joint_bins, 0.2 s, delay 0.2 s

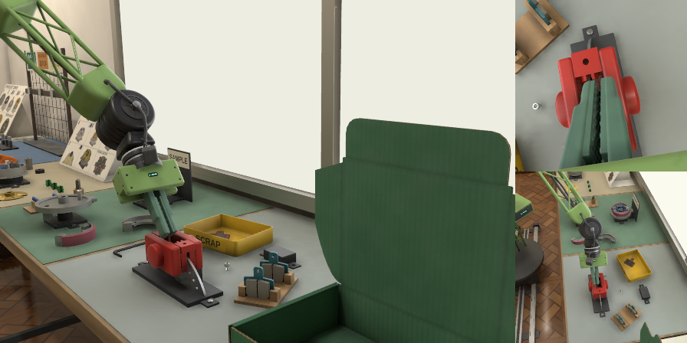R joints -1 40 96 -61 29 -85, 1003 -81 90, 45 -42 -79, -68 -73 0, 4. Torso joints 538. Base. Camera 1286 -922 395, -15 97 -21, 99 15 -2

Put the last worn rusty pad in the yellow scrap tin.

128 127 128 130 129 126 0 128 128 128 128
